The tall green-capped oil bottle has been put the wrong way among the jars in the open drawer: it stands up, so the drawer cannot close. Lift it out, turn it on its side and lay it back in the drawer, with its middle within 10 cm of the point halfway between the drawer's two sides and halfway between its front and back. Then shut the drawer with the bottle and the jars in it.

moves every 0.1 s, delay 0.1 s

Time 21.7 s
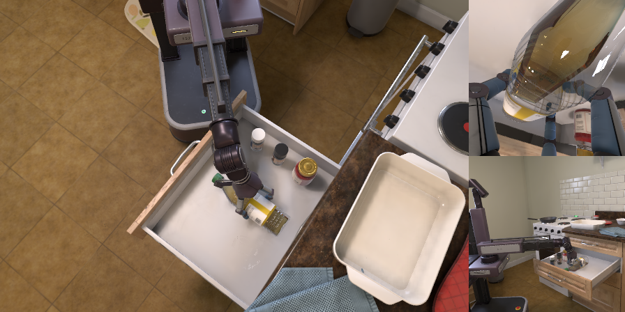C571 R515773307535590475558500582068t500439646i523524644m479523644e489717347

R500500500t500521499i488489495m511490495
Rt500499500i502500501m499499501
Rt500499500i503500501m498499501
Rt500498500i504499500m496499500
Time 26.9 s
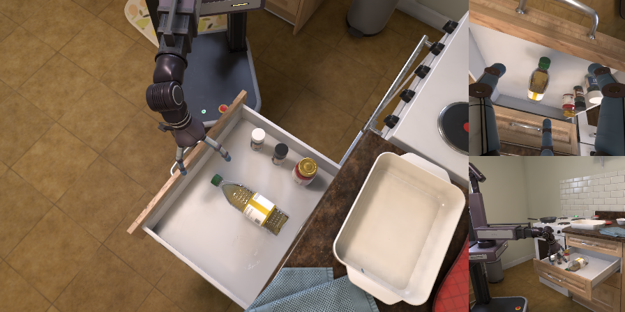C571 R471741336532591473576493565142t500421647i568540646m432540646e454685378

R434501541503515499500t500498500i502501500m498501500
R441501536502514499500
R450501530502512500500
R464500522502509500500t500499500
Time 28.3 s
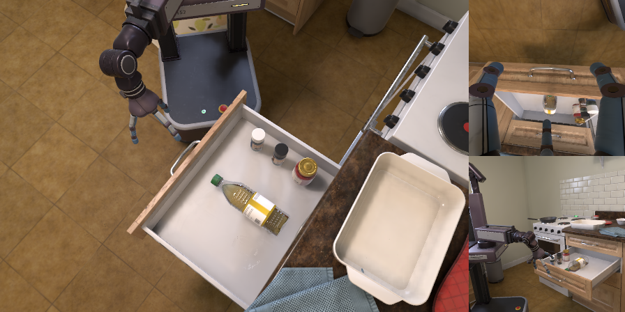C571 R438742355526591469590489543142t500418646i571541646m429541646e431687398

R500535500e502529496
R500538500e502530496
R500536500e501530497
R500535500e501530498
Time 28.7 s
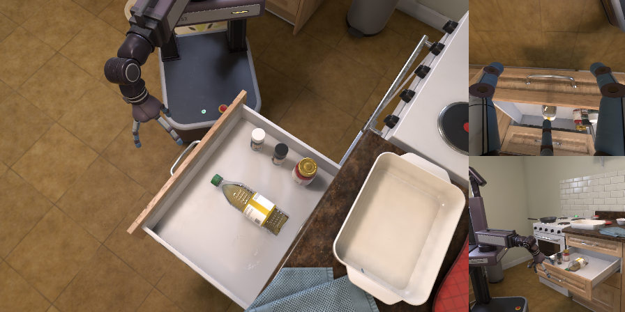C571 R438751355526592470590489543142t500418646i571541646m429541646e432694397

R500534500e500530499
R500535500e500530499
R500535500e500530499
R500534500499500499500e500530499
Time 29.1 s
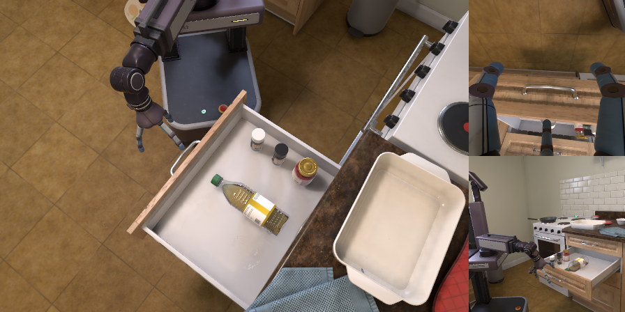C571 R438762355525592470590489543142t500418646i571541646m429541646e432707397

R500531500e499530500
R500525500e498526501
hold
hold
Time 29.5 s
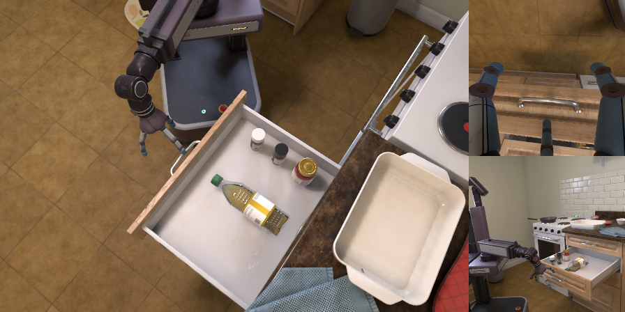C571 R438772355526591469590489543142t500418646i571541646m429541646e432716398

hold
hold
R502500498
R505500496
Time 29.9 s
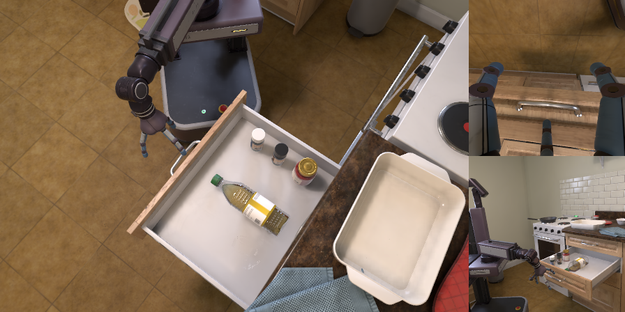C571 R439772355526591469590489543142t500418646i571541646m429541646e432716398

R510500492
R516500488
R523500483
R529500479
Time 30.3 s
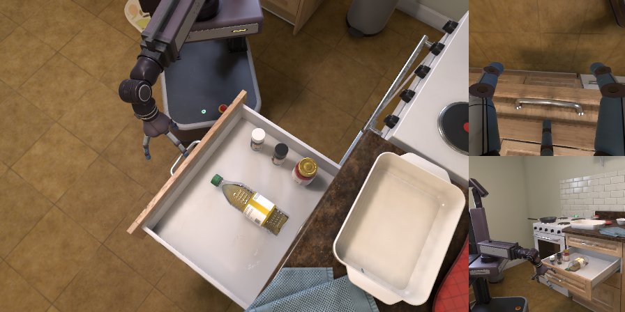C571 R443772352526591469590489543142t500418646i571541646m431540647e435716395

R537499474499500499500
R544499468m491505497
R550500463499500499500m486508495
R554500460m483510494
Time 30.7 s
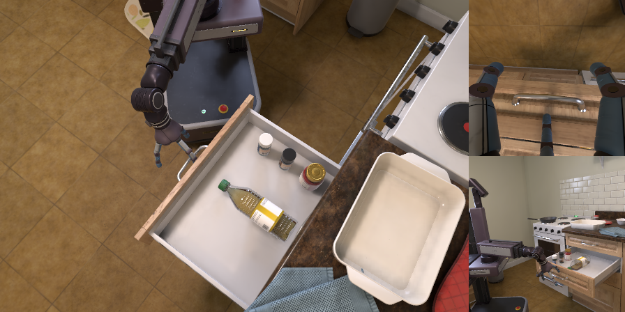C571 R453772345527591468589489543139t500418646i571541646m440534650e441716390

R557499459499500499500m481511493
R557498459m480511492
R557498459m479512490
R556498459499500499500m479512489
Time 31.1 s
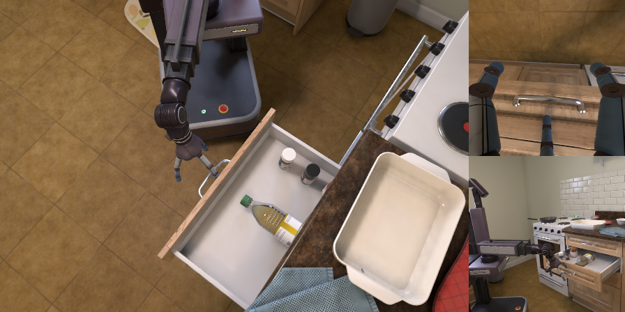C571 R472772331527591468589489543142t500418646i571541646m434538649e457716376

R557498459498500498500m480511489
R557498459m481511489
R557498459
R557498458m484510490
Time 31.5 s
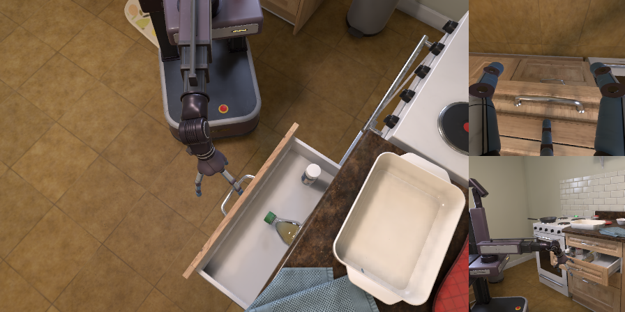C571 R488772320528590467589489544142t500418646i571541646m429541647e468716367

R557498458499500498500
R556498459
R555498460498500498500m486508492
R553498462
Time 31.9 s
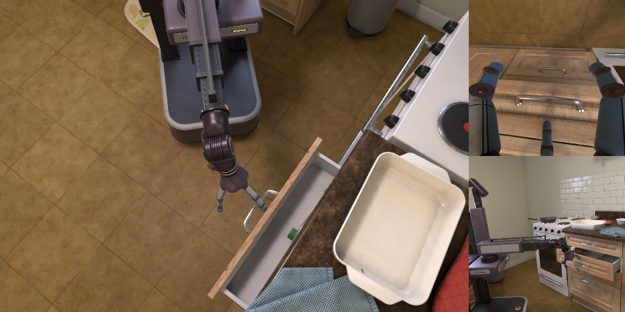C571 R508771306528590466589488544142t500418646i571541646m426543645e486716351

R549498465m488507493
R544498468m490506493
R538498472499500499500m492505494
R532499477m493504495
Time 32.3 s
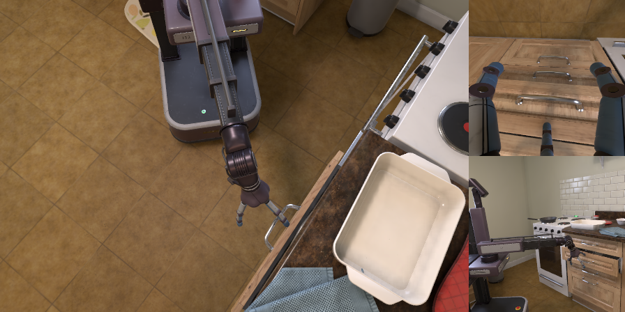C571 R521771296529589466589488544142t500418646i571541646m424544644e496716343

R526499481m494504496
R521499485m494503497
R517500488m495503497
R513500490m495503497
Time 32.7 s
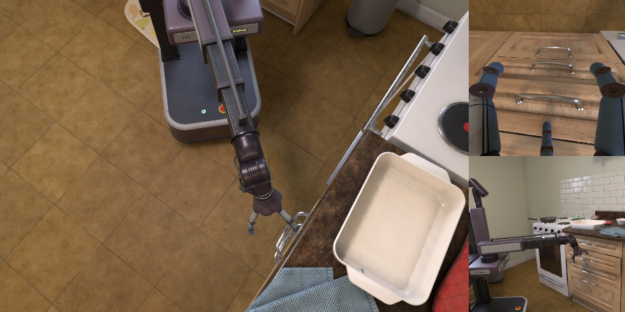C571 R529771291530589465589488544142t500418646i571541646m425543645e503716337

R511500491m496503498
R510500492
R509500493m497502498
R508500494m498501499
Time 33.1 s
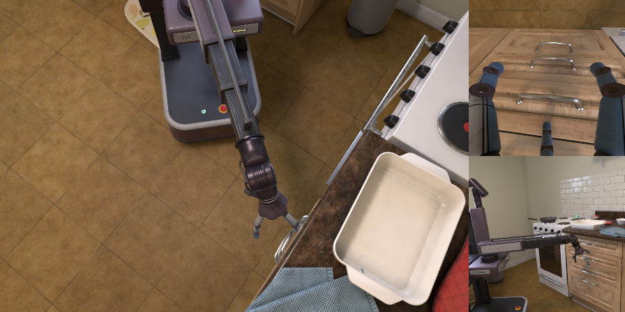C571 R533771288530589465589487544142t500418646i571541646m423545644e507716333

R506500495m504498502
R506500495m504497502
Rm503498502
Rm501499501
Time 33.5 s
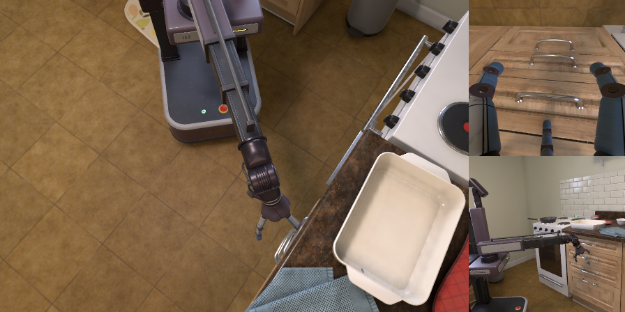C571 R535770287530589465589487544142t500418646i571541646m431540647e509716332

hold
Rm497501499
hold
Rm496502498
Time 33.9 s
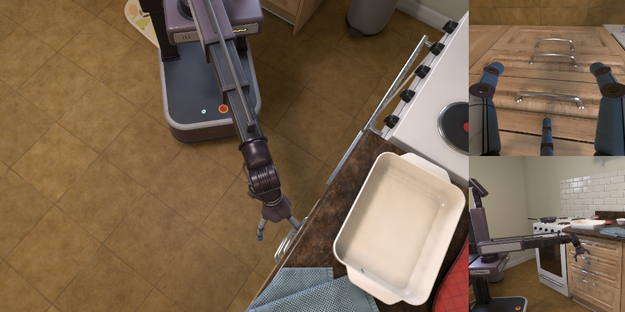C571 R535770286530589465589487544142t500418646i571541646m432539648e509716332

R498501501m495502497
R494501504m495503497
R485501510m494503497
R474500518m497502499
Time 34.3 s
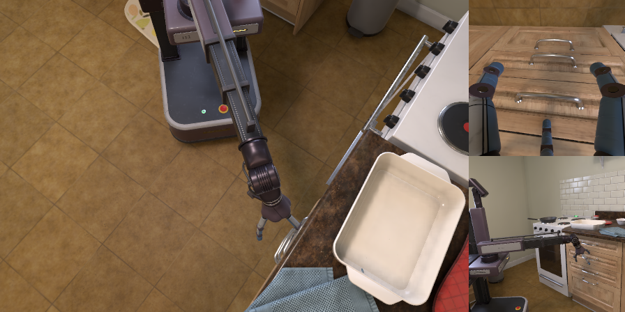C571 R534771287530589465589487544142t500418646i571541646m429541646e509716332

R466500524m501500500
R461500528m502499501
R460500529m502499501
R463500527
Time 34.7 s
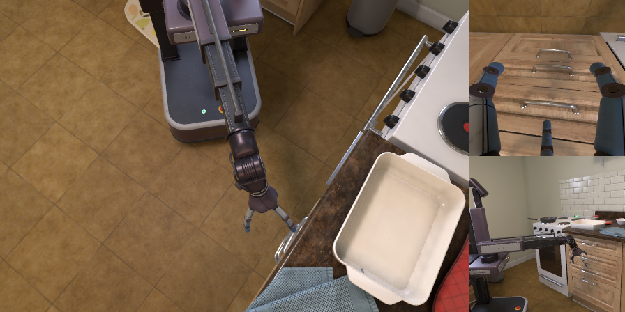C571 R522771296530589465589487544142t500418646i571541646m428541646e497716341

R469500523
R478500516
R486501510
hold
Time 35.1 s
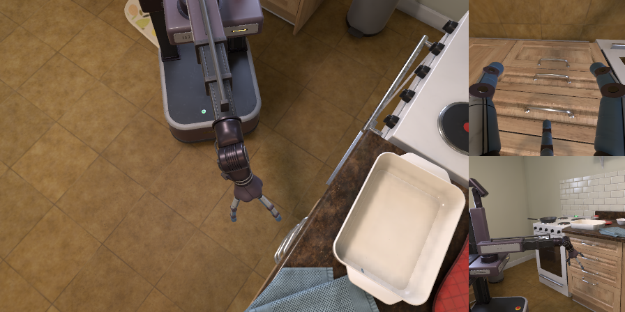C571 R513771302530589465589487544142t500418646i571541646m429541646e490716348

hold
hold
R500500500
hold
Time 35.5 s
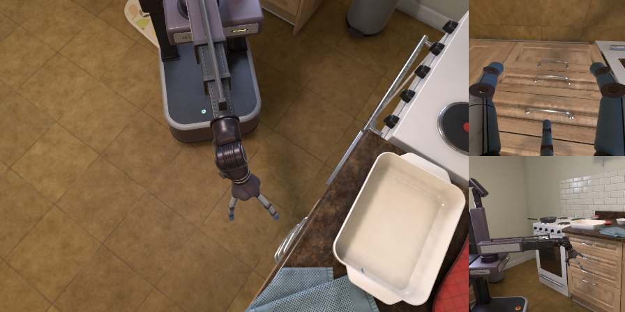C571 R512771302530589465589488544142t500418646i571541646m429541646e489716348

hold
hold
hold
hold
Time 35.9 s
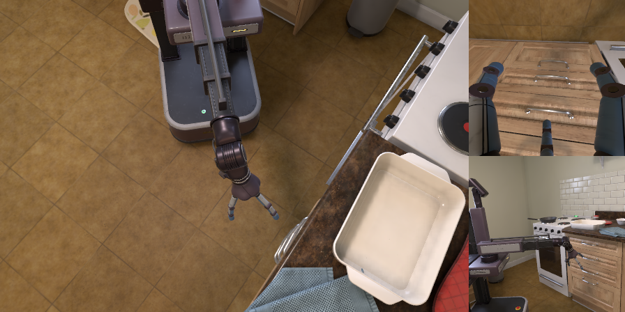C571 R512771302530589465589488544142t500418646i571541646m429541646e489716348

hold
hold
hold
hold
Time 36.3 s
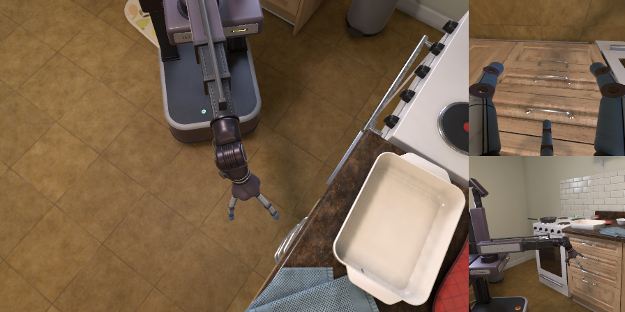C571 R512771302530589465589488544142t500418646i571541646m429541646e489716348

done
